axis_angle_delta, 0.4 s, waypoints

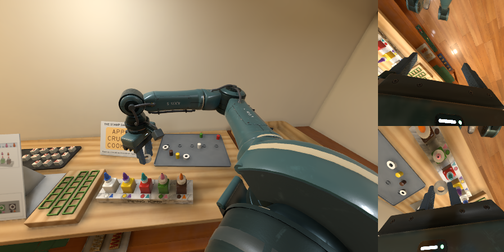R 426 -208 184, 1 -1 -100, -37 93 -1, 31. L 317 156 281, 0 0 -100, 0 100 0, 110. Base. Head -48 31. Camera 90 -66 517, 57 -63 -52, -74 -67 0

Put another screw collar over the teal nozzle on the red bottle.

right position: -0.7 3.0 -2.9; rotation: 0.02 0.03 1.00 7.2; gripper: 0.1
left position: 0.0 0.0 -0.1
base: 0.0 0.0 0.0
